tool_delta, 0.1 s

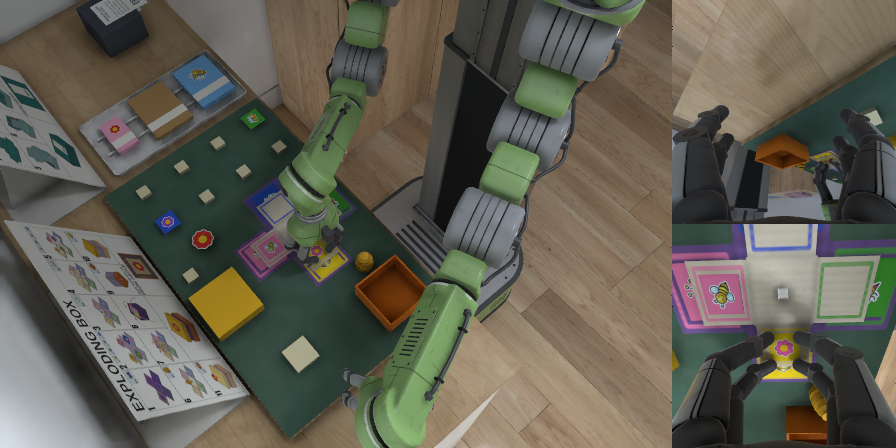R -74 1184 564, 0 100 0, 77 0 64, 20, tips 18 -18 146, 18 18 146, -18 18 146, -18 -17 146. L 55 1132 274, 4 91 41, -100 0 9, 124, tips 18 70 147, 18 -70 147, -18 -70 147, -18 70 147. Base. Camera 2085, -3 89 46, 100 3 0

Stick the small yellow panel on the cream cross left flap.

R500500506500500500501t500500500i500500500m500501500r500499500 L500500500500500500499t500499500i500500500m500500500r500500500 B500500500
